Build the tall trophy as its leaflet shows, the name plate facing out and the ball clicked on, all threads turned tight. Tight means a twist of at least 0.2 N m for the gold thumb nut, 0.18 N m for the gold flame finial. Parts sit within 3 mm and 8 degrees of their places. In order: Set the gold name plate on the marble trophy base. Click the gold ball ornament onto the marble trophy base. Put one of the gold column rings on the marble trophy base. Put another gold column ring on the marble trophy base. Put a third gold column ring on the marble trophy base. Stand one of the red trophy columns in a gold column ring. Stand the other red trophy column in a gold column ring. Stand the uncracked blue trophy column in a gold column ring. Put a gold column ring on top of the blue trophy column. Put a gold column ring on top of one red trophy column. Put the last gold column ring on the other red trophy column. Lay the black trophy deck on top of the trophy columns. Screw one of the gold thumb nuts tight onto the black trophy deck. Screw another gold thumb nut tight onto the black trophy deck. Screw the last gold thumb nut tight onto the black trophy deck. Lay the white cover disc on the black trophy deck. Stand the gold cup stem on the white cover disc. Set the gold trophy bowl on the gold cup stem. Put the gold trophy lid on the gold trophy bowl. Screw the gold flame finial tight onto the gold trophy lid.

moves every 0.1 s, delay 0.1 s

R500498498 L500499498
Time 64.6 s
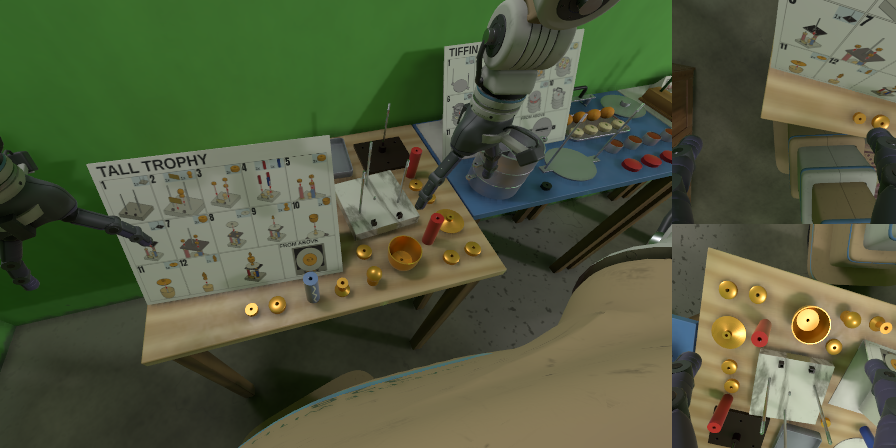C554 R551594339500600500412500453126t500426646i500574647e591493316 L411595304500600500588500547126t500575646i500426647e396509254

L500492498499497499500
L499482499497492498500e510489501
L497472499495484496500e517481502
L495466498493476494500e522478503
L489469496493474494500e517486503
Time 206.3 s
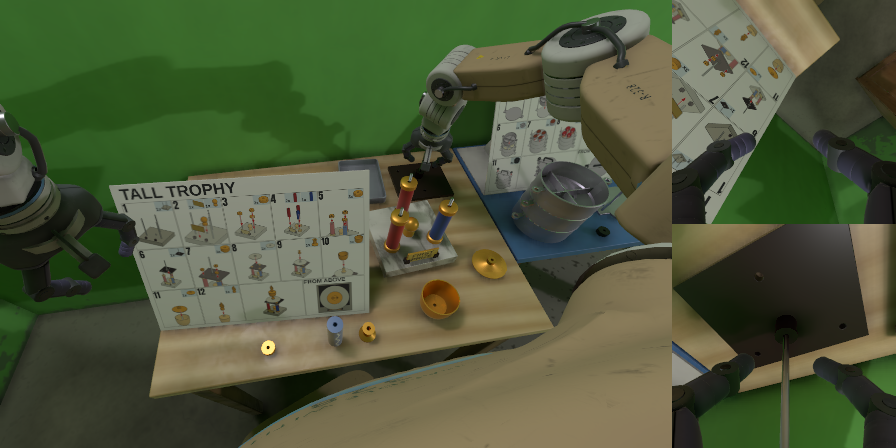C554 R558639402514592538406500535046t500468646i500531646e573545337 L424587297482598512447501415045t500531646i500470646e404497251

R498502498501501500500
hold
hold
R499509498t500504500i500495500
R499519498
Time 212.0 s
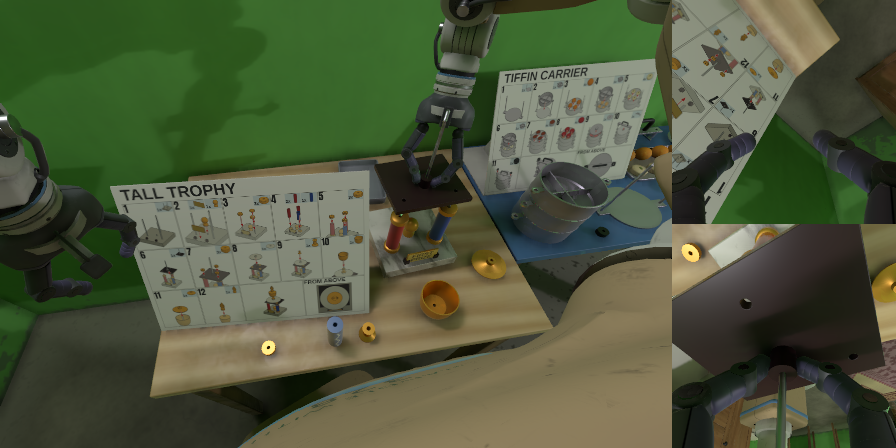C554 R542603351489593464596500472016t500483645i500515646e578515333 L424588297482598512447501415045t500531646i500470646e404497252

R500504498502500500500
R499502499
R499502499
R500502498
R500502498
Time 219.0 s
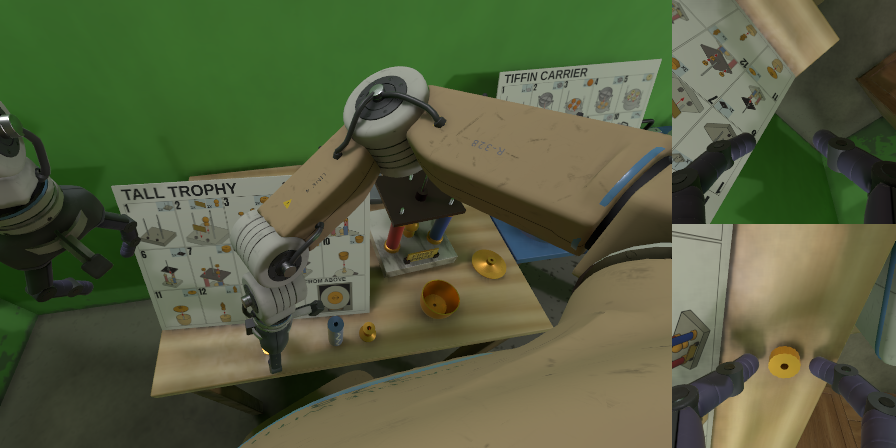C554 R468651289481598493532500405040t500472646i500528646e516551322 L424588298483598512447501415045t500531646i500470646e404497252

Re499498500
hold
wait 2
Rt500505500i500495500
Rt500504499i500494499
Rt500514496i500479494
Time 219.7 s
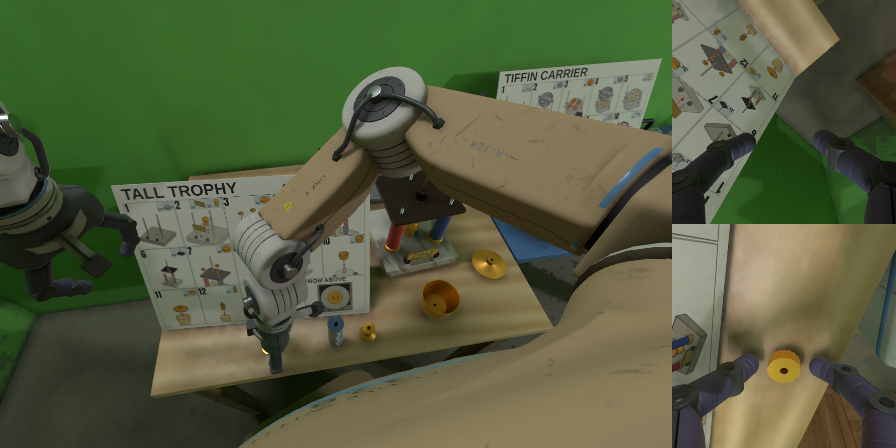C554 R468651288480598493531500405038t500473646i500527646e516551322 L424588298483598512447501415045t500531646i500470646e404497252

Rt500519493i500472489
R501498500t500515496i500480493
R504490502t500514496i500482494
R508479505500501500500t500515495i500481493
R512465509500504500500t500515494i500479491
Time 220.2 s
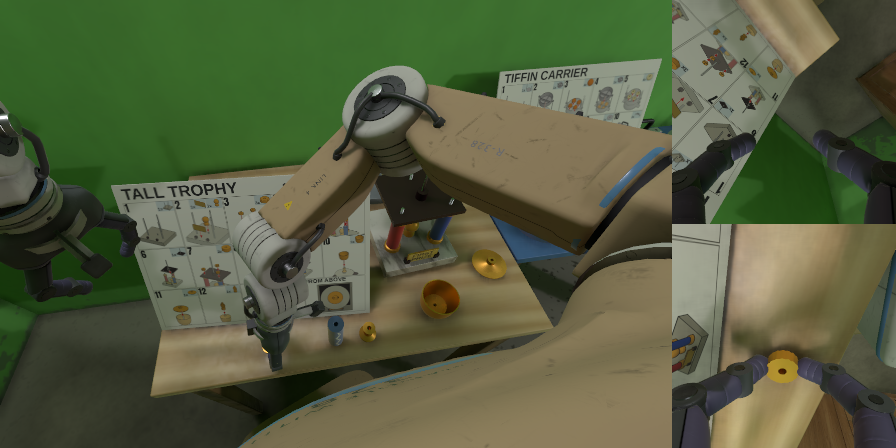C554 R469649289480598494531500405020t500481645i500517645e518549323 L424588298483598512447501415045t500531646i500470646e404497252

R515455510500508500500t500517493i500475489
R517454509500513500500t500519492i500472487
R520459507500517500500t500522490i500469484e515468511
R529463510500520500500t500524489i500467482
R538467513500521499500
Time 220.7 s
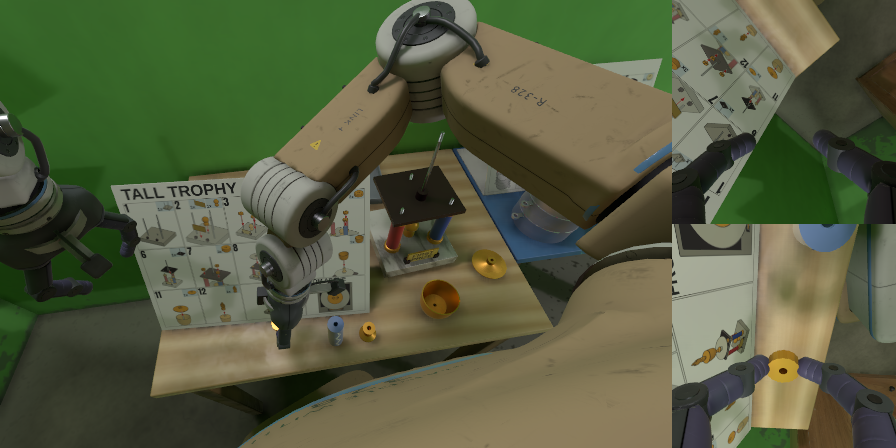C554 R478628294478598498510501401019t500482645i500517645e527533330 L424588298483598512447501415045t500531646i500470646e404497252

R544470518499522499500
R545473522499522499500
R544476526500523499500
R541477529500523499500
R539477533500522499500t500522490i500468483e554480503
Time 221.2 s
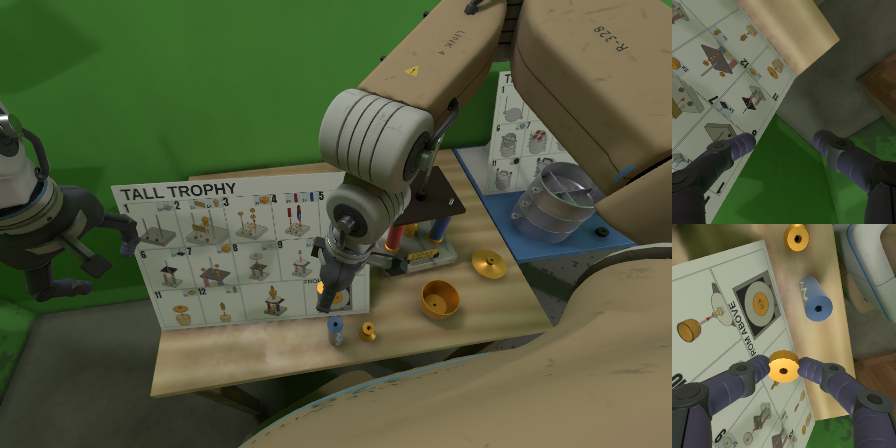C554 R500614306479598506470500404018t500482645i500517645e550521336 L424588298483598512447501415045t500531646i500470646e404497252

R536477535500521499500e556482499
R535477536500522499500e555486495
R534477537500524499500e553488492
R534478537500524500500
R532481536500523500500e541494487
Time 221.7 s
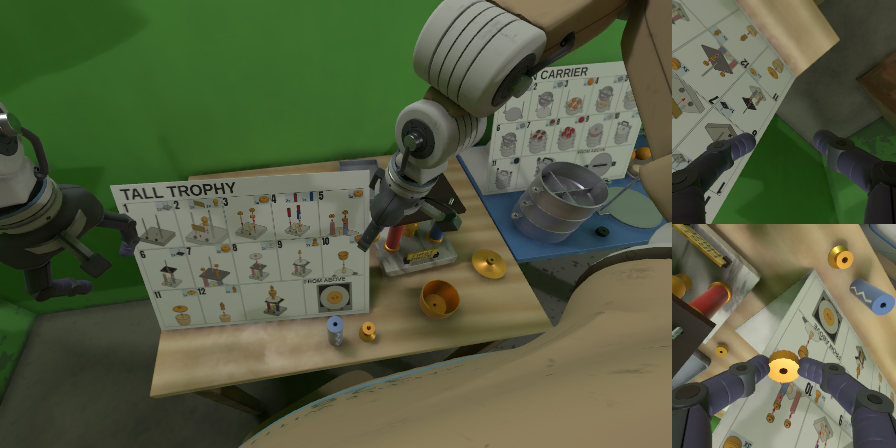C554 R519602326484598514435500424019t500482645i500517645e578514333 L424588298482598512447501415045t500531646i500470646e404497252

R530490534500522499500e530495488
R524499529500519499500e519501493
R515507518501513499500
R507511508501509499500
R502510502501506500500
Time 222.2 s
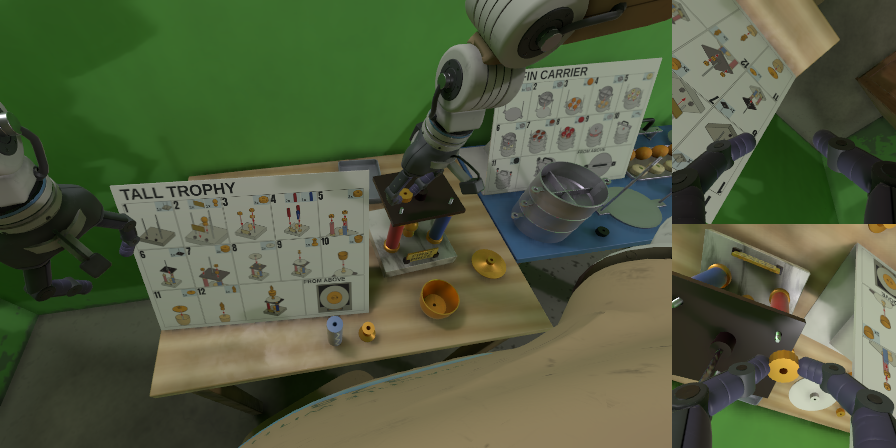C554 R531601340489598517414499449019t500482645i500517645e588515330 L424588298482598512447501415045t500531646i500470646e404497252

R500506499501503500500
R500502498
R500500498
hold
hold
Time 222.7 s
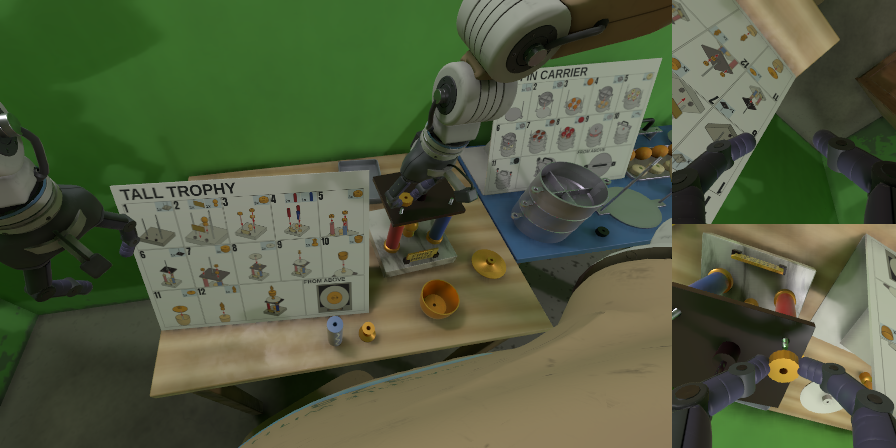C554 R532604341490598519412500452019t500482645i500517645e588516330 L424588298482598512447501415045t500531646i500470646e404497252

hold
hold
R499498498
R498498498
hold
R499498498
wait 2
R499504499501501500500
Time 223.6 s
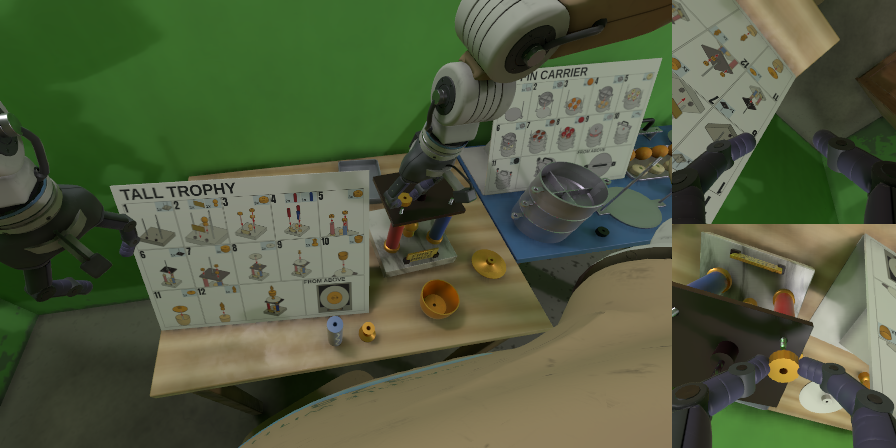C554 R531604341490598519412500452019t500482645i500517645e587516330 L424588298482598512447501415045t500531646i500470646e404497252

R499509499503501500500
R500508498
R500504498
R500502498
R499503498
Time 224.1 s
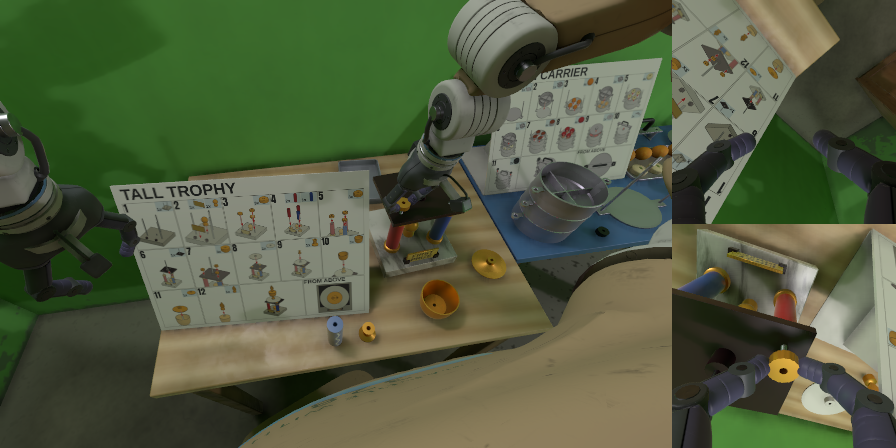C554 R531608341490597521412501453019t500482645i500517645e586518332 L424588298482598512447501415045t500531646i500470646e404497252

R499503498
R499502499
hold
hold
hold
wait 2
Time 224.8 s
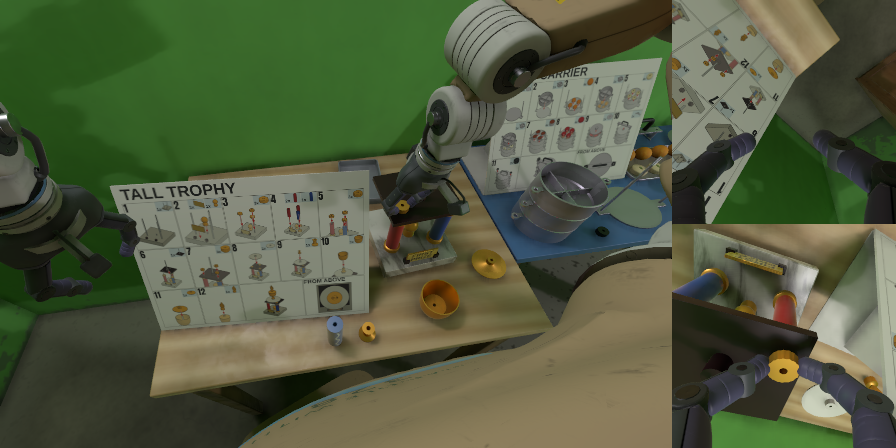C554 R531609341490597521412501453019t500482645i500517645e586519332 L424588298482598512447501415045t500531646i500470646e404497252

R500501498
R500503498501500501500
hold
hold
hold
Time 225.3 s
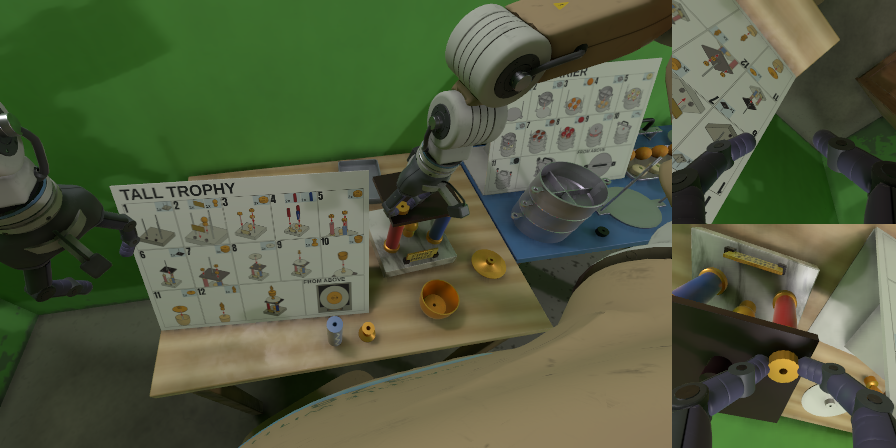C554 R531610341489597522412501453019t500482645i500517645e586520332 L424588298482598512447501415045t500531646i500470646e404497252

R499499499497500496500t500517493i500476489
R498498500493500492500t500506498i500491497
R498498501490500489500t500499500i500501500
R498497501488497487500t500499500
R498497501491480489500i500501500e475492504
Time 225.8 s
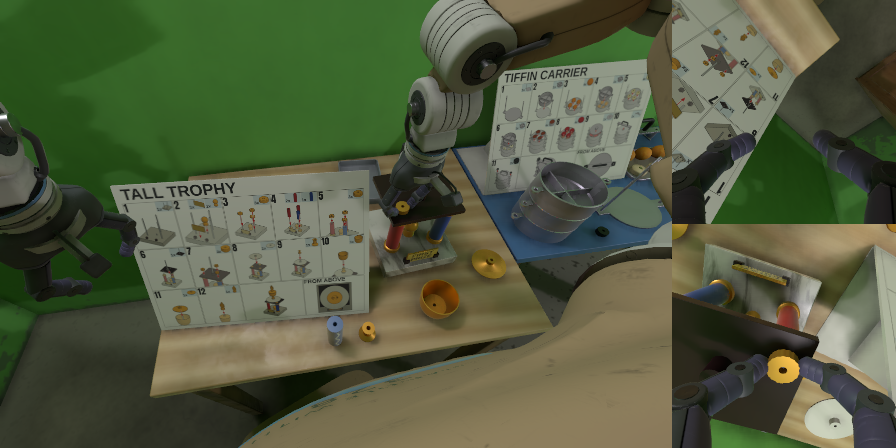C554 R531610341501599511412506452022t500480645i500519645e580518334 L424588298482598512447501415045t500531646i500470646e404497252

R499498500495462494500
R500498498497452497500
R501498498497449497500i500499500
R500499498497450497500e495494499
R499499499498454497500t500501499
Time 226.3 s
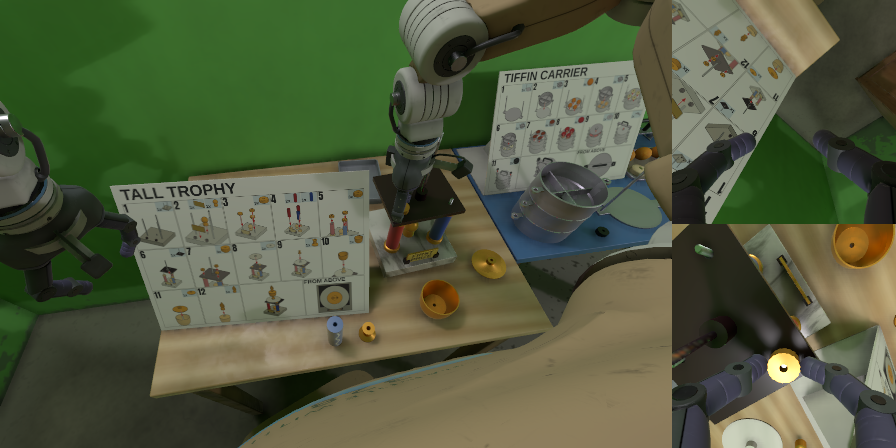C554 R531610341507600505477507403024t500479645i500520645e573515334 L424588298482598512447501415045t500531646i500470646e404497252

R499499499499470498500i500498499
R499498498499489500500
R500498498i500498499
hold
R500499499t500499501i500500501
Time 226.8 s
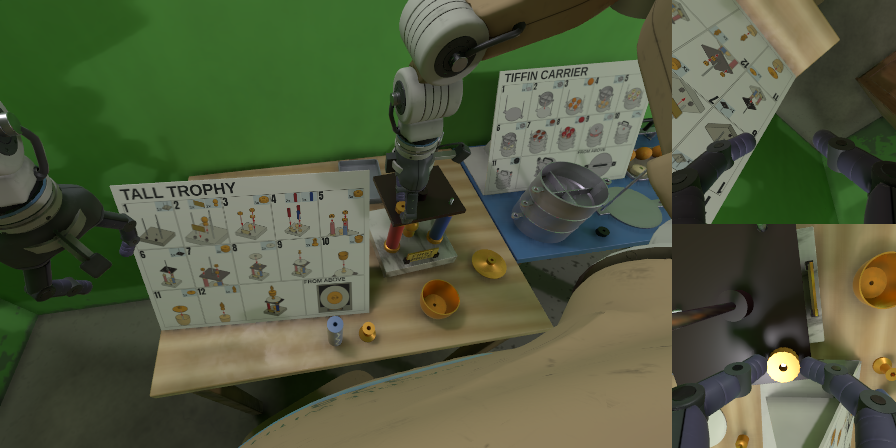C554 R531610341506600505504505400024t500479645i500519645e573514334 L424587298482598512447501415045t500531646i500470646e404497252

Rt500504500i500493499
Rt500509498i500486496
Rt500511496i500484494
R500498499501504500500t500511496i500483494
R500498499502523501500t500511496i500483494
R500498499503544502500
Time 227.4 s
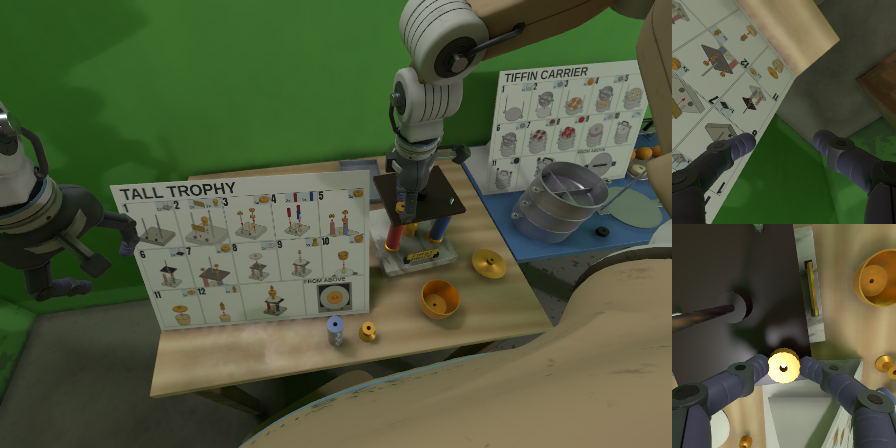C554 R531610341506600506490506401020t500481645i500518645e573515334 L424587298482598512447501415045t500531646i500470646e404497252

R500499499504554503500
R500499499504556503500e499503501
R500498498504556503500
R500498498504556503500
R500499499504557503500
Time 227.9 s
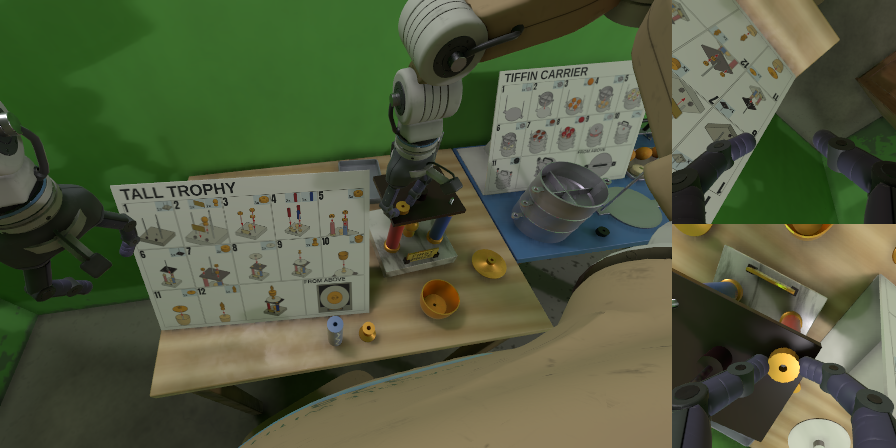C554 R531610341507600506415509448020t500481645i500517645e574516335 L424587298482598512447501415045t500531646i500470646e404497252

R500499499504557503500e498501501
R500498498504557503500e496494499
R500498498504556503500
R500499498504558504500e499501500
R500499498503554504500
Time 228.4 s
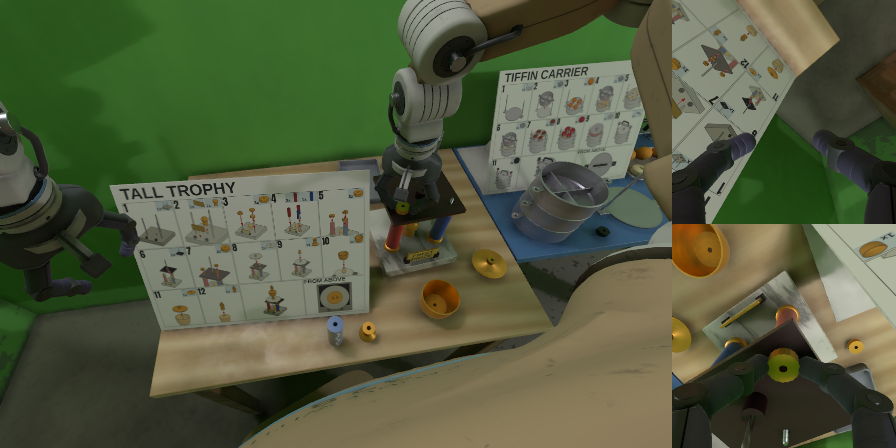C554 R531610341507600506418502557020t500481645i500517645e574516335 L424587298482598512447501415045t500531646i500470646e404497252

R500498498502534502500
R500498498501513500500
hold
hold
Rt500508497i500487495
Rt500503499i500495498
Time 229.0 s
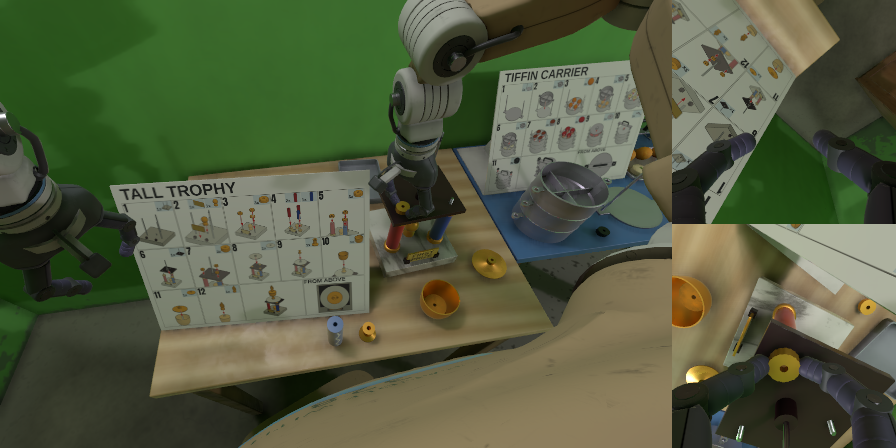C554 R531610341507600506438500579022t500481645i500519646e574517335 L424587298482598512447501415045t500531646i500470646e404497252

Rt500499500i500501500
Rt500498500i500502500
Rt500498500
hold
R499498499500496500500
R499498499499476499500
R500498498497455498500e498495499
R500499498496444497500t500501500
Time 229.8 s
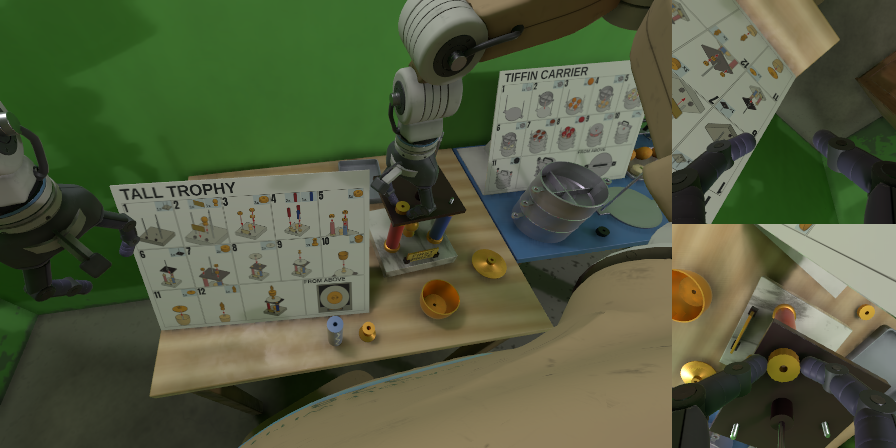C554 R531610341506600506422501563025t500479645i500520646e574516334 L424587298482598512447501415045t500531646i500470646e404497252

R500498499496441496500
R500498499497441496500
R500498499497442497500e497496499
R500499498496442497500
R500498498496442496500
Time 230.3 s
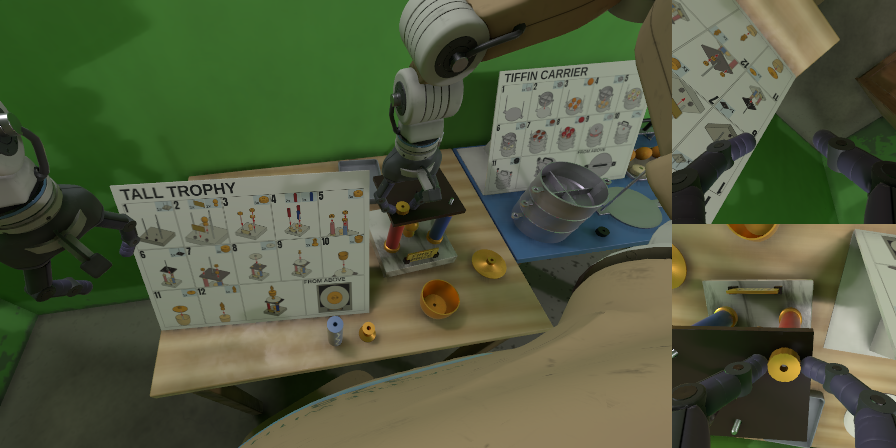C554 R531610341506600506408508461025t500479645i500521646e573514334 L424588298482598512447501415045t500531646i500470646e404497252

R499498499497442496500e495496500
R499498499497442497500
R500499498496442497500e497496499
R500500498496446497500
R499499499498466498500
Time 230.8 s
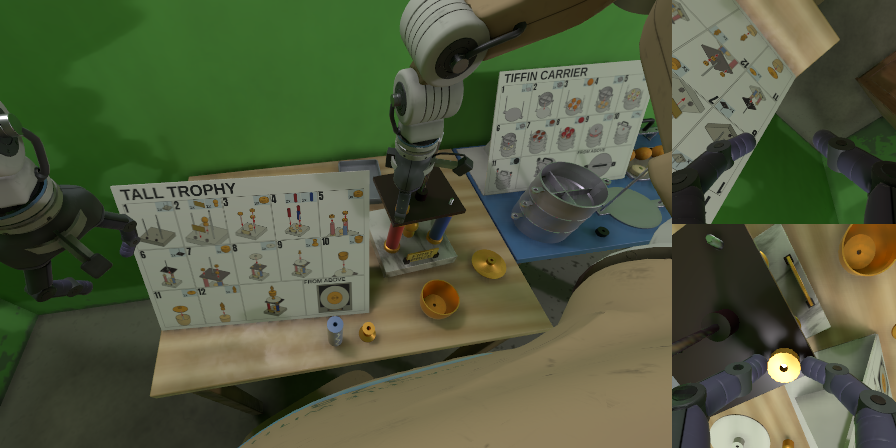C554 R531610341506600505490506401025t500479645i500521646e572512334 L424588298482598512447501415045t500531646i500470646e404497252

R500498499500487499500
R500498498
hold
Rt500503501i500497501
Rt500498501
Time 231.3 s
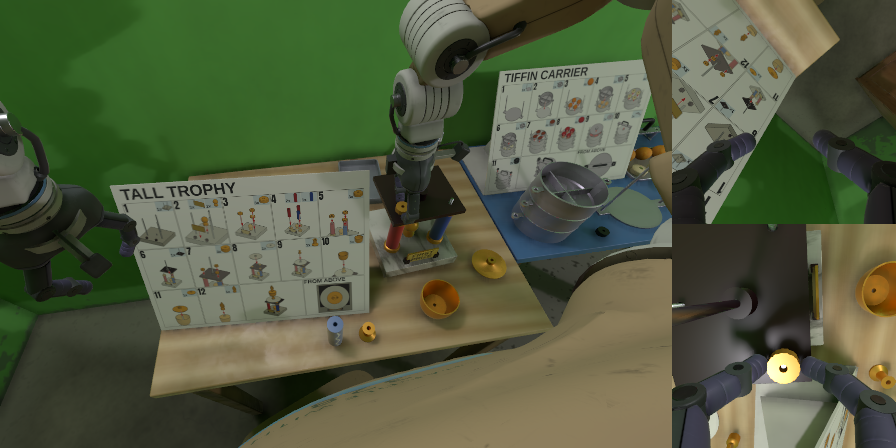C554 R531610341507600506511505401023t500480646i500520646e572512334 L424588298482598512447501415045t500531646i500470646e404497252

Ri500496501
Rt500503499i500496499
Rt500509497i500489495
Rt500514495i500483492
R500499499500504500500i500483492
R499498499502524501500t500513496i500482493
R499498499503546503500e500503501
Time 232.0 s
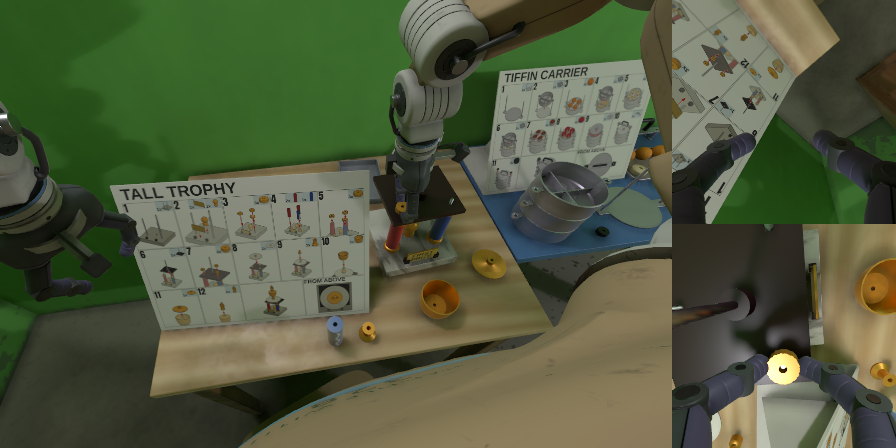C554 R531610341507600506497506400020t500481645i500517646e572513334 L424588298482598512447501415045t500531646i500470646e404497252

R500498499504556503500
R500498499504558503500
R500499499504558503500e499503501
R500499499504560504500
R500498498504558503500
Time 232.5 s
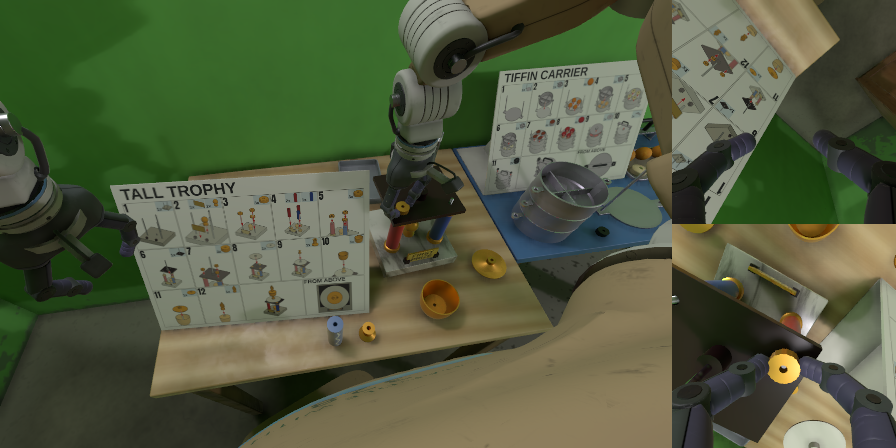C554 R531610341506600506411508455020t500481646i500518646e573514334 L424588298482598512447501415045t500531646i500470646e404497252

R500498498504558503500
R500499499504558503500e499503501
R500499499504557503500
R500498498504558503500
R500499498504555503500
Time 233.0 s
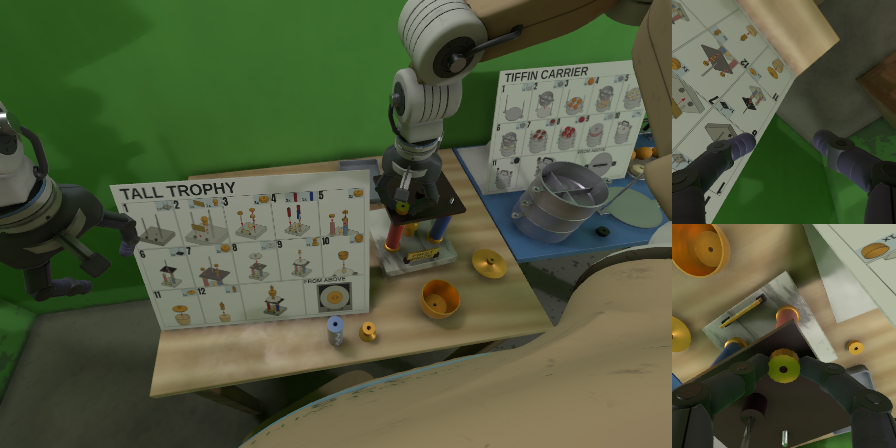C554 R531610341507600506417502556020t500482646i500518646e574517335 L424587298482598512447501415045t500531646i500470646e404497252

R500499499502535502500
R500498499501513501500
hold
hold
Rt500509497i500486495
Rt500503499i500495499
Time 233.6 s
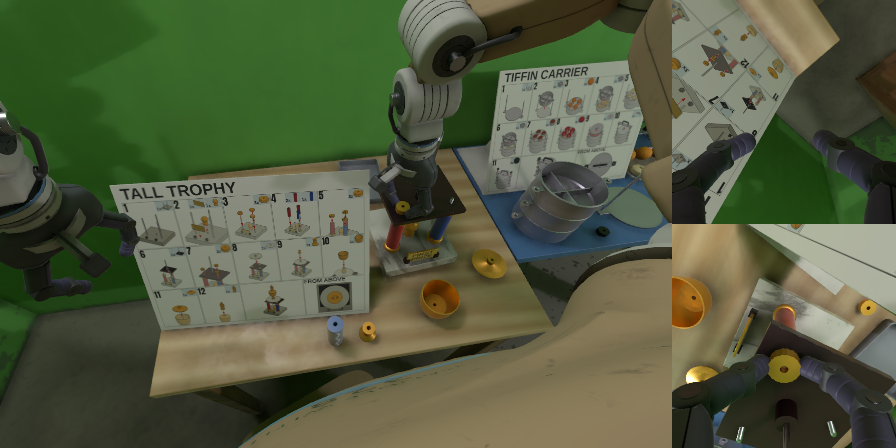C554 R531610341507600506438500579021t500481646i500519647e574518335 L424587298482598512447501415045t500531646i500470646e404497252

Rt500499500i500501500
Rt500497500i500503500
Rt500497500
Ri500502500
hold
Rt500499500
R499498498500496500500i500501500
R499498498499476499500t500499500e496494499
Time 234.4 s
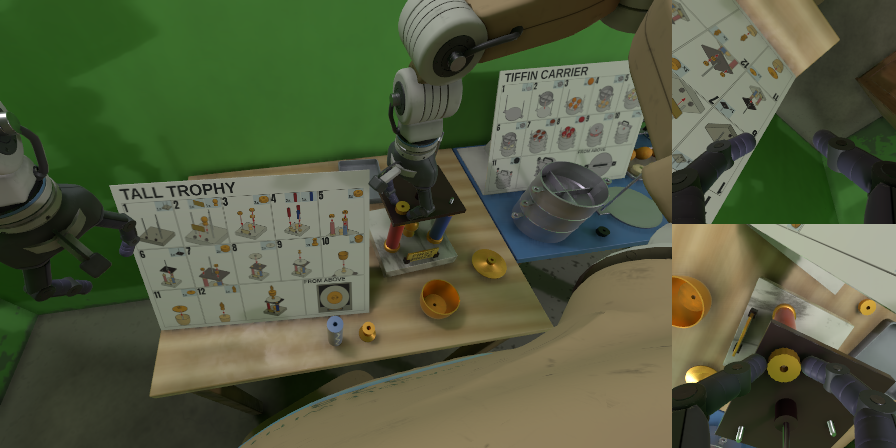C554 R531610341507600506438500578027t500478646i500522647e574518335 L424587298482598512447501415045t500531646i500470646e404497252

R500498498497455498500i500501500
R500498498496445497500
R500498499496442496500
R499498499497441496500
R499498498496442497500e496495499
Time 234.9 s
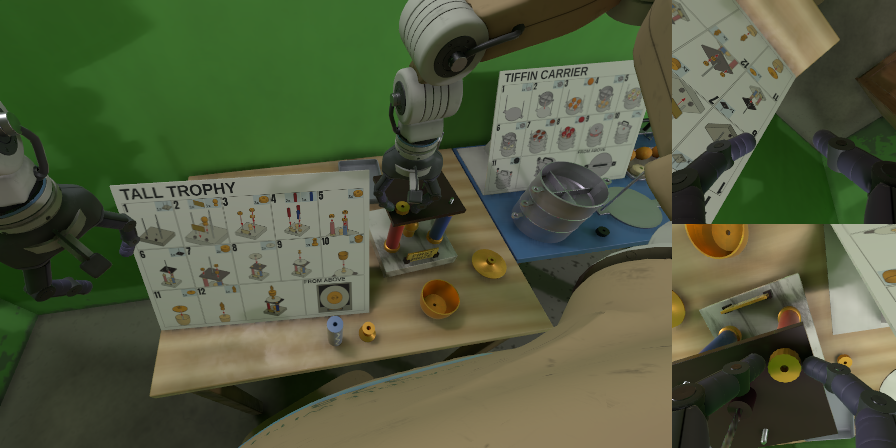C554 R531610341507600506400507494029t500477646i500523647e573516334 L424587298482598512447501415045t500531646i500470646e404497252

R500499498496441497500
R500498499497441497500
R500498499497441496500e496496500
R500499498496442496500
R499499498496441496500e494494499
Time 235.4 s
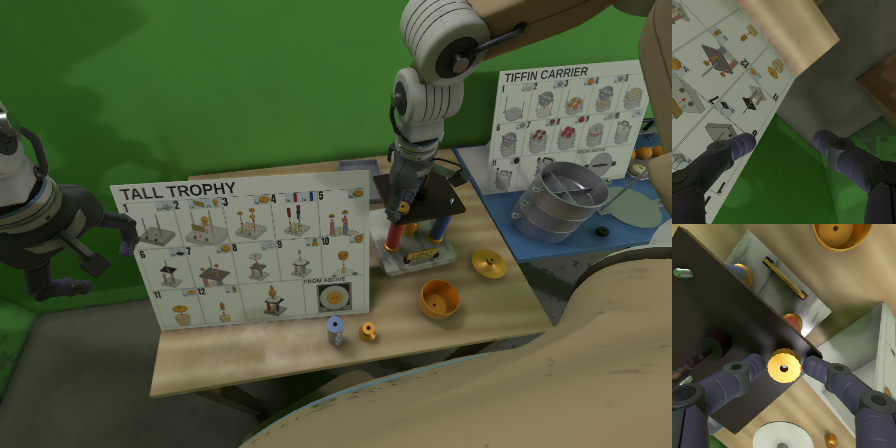C554 R531610341507600506460508409029t500477646i500523647e572513334 L424588298482598512447501415045t500531646i500470646e404497252

R500499499497446497500
R500498499498465498500
hold
hold
hold
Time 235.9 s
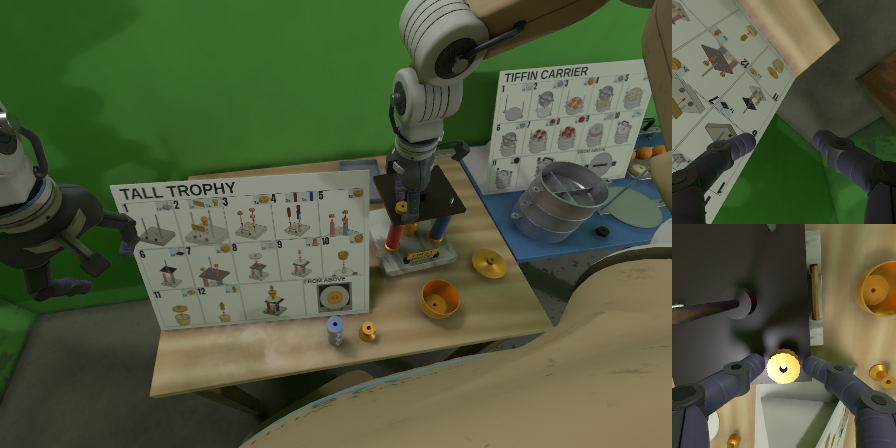C554 R531610341507600506511505401029t500477646i500523647e572512333 L424587298482598512447501415045t500531646i500470646e404497252

Rt500505500i500495500
hold
Ri500495500
Rt500502499i500496498
Rt500507497i500489496
Rt500511495i500483493
R500499498501512501500t500512495i500482493
R499499498503535502500t500513496i500482493
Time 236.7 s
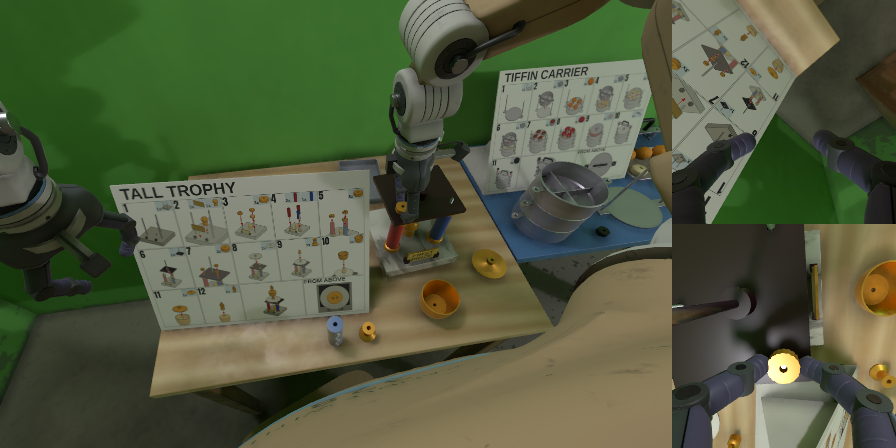C554 R531610341507600506509505401020t500481645i500518646e572512333 L424587298482598512447501415045t500531646i500470646e404497252

R499498499504552503500e498502501
R500498499504558503500
R500499499504560504500
R500499499504559504500
R500499499504558503500e500505502
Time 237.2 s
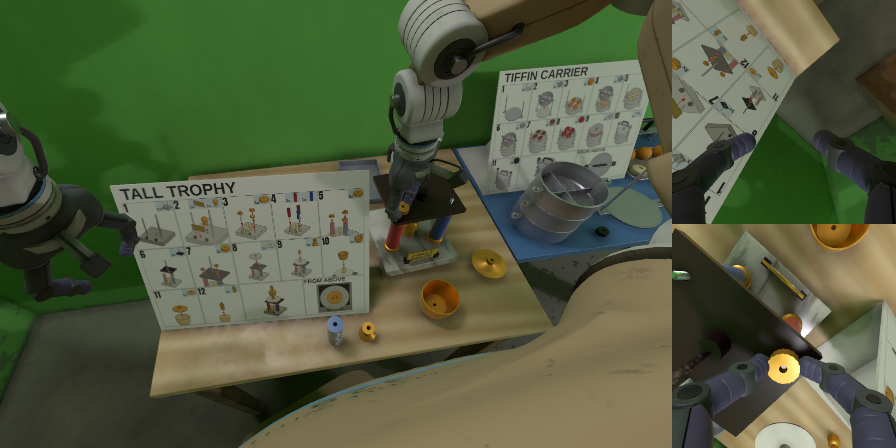C554 R531610341506600506423509436020t500481646i500518646e573515334 L424587298482598512447501415045t500531646i500470646e404497252

R500499499504558503500
R500499498504559503500
R500499498504559504500e501504501
R500499499504558504500
R500498499504559503500
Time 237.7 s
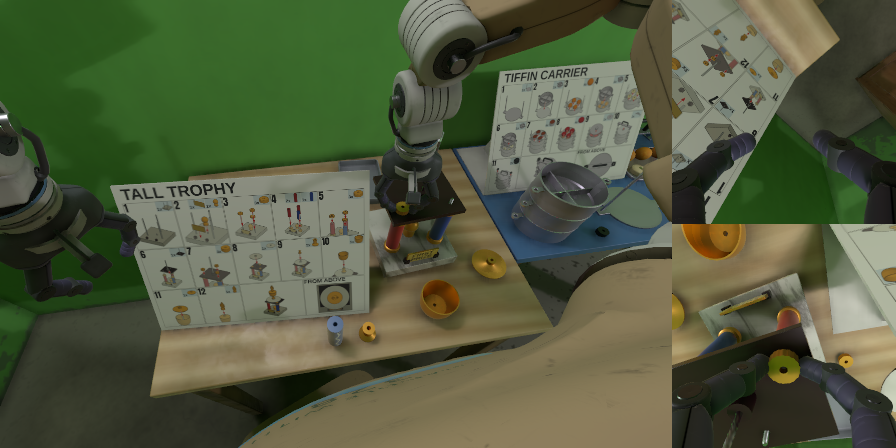C554 R531611341506600506407504537020t500482646i500518646e574517335 L424588298482598512447501415045t500531646i500470646e404497252

R500499499503545502500e498502501
R500499499501522502500
R500498499501506501500
hold
hold
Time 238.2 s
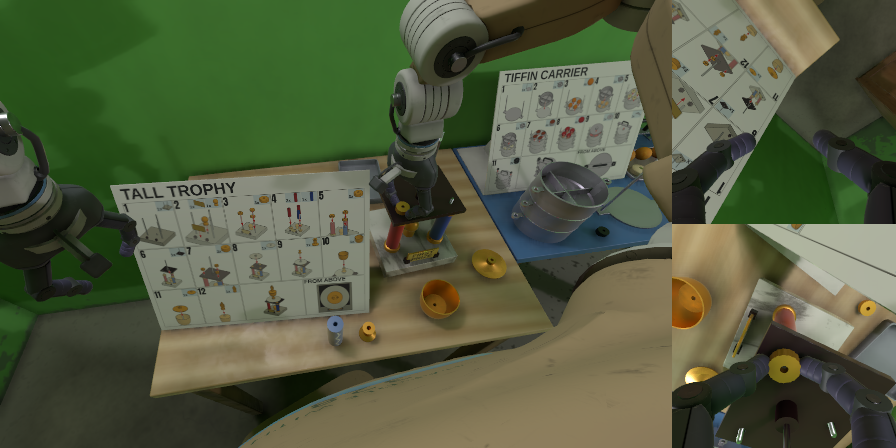C554 R531610341506600506439499579020t500482646i500518646e574517335 L424587298482598512447501415045t500531646i500470646e404497252

Rt500506498i500490497
Rt500501500i500499500
Rt500498500i500502500
Rt500496500i500504500
hold
Ri500502500
hold
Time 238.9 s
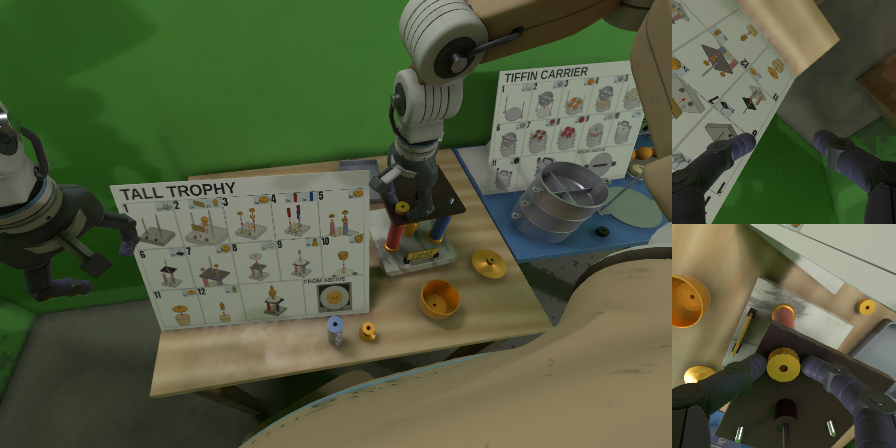C554 R531610341506600506438499579028t500477646i500522647e574517335 L424587298482598512447501415045t500531646i500470646e404497252

hold
R499498498499487499500
R499498498497464498500t500499500
R500498498497449497500
R500498498497442497500e497495499
R500498499496441496500
